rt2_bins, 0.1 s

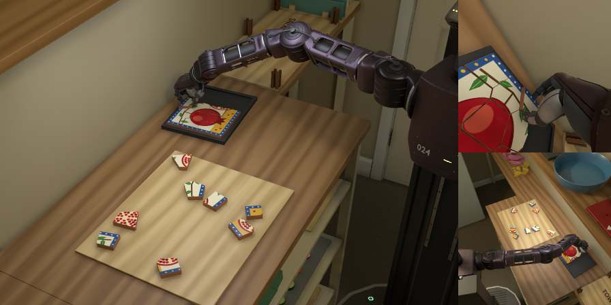R 181 -784 36, -27 -10 -96, 34 -94 0, 19, tips 13 17 105, 13 60 105, 6 37 52, -8 35 47, -18 35 43. Base. Camera 1323 499 1138, -57 -55 -60, -70 72 1

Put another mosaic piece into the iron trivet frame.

0 128 128 128 128 128 128 243 128 125 129 128 130 128 128 128 128 128 128 128 128 128 128 128 128 128
